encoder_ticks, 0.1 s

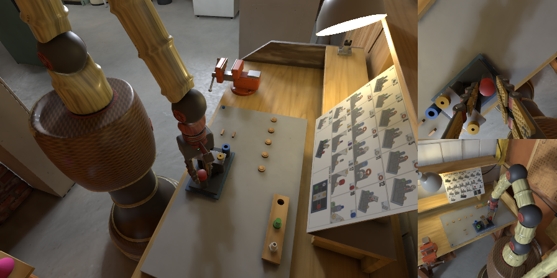R joints 51 11 43 102 0 24 -151, 316 -359 900, 0 0 -100, -99 -17 0, 38. Torso joints 291. Base. Camera 244 -775 1522, 17 65 -74, 94 -34 -8
2634,2174,2535,3207,2045,2321,329,38,291,0,0,2048

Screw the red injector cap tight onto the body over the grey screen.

2634,2174,2534,3208,2045,2322,158,38,291,0,0,2048
